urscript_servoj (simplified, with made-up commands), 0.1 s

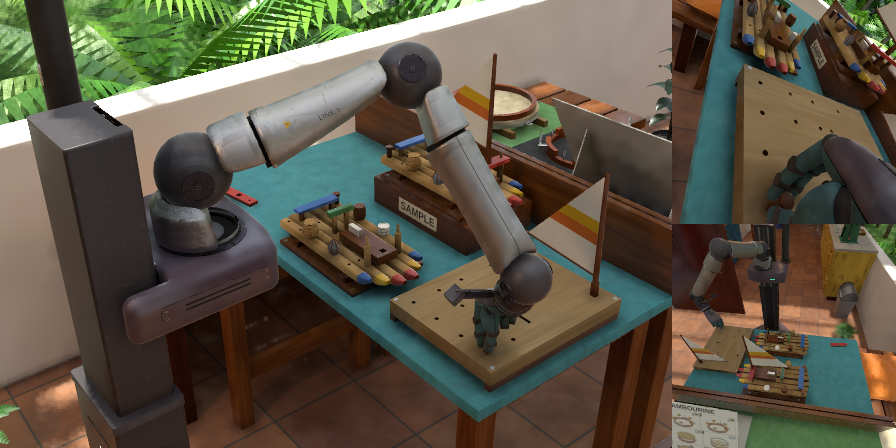R joints 21 72 -35 85 -101 -73 26, 456 -245 70, 0 0 -100, 51 86 0, 5, tips 15 38 124, 24 56 126, 7 59 126, -10 40 63, -21 39 57. Torso joints 819. Base. Camera -421 -1022 986, 51 70 -50, 80 -60 -3
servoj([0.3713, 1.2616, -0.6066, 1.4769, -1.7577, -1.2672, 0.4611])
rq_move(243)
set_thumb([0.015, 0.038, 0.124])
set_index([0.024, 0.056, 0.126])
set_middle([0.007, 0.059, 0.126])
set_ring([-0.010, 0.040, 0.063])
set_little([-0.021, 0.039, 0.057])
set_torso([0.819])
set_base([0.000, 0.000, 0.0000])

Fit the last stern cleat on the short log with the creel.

servoj([0.3598, 1.2172, -0.6245, 1.5006, -1.7776, -1.2865, 0.4775])
rq_move(255)
set_thumb([0.016, 0.047, 0.122])
set_index([0.023, 0.051, 0.124])
set_middle([0.006, 0.053, 0.123])
set_ring([-0.010, 0.040, 0.060])
set_little([-0.020, 0.039, 0.055])
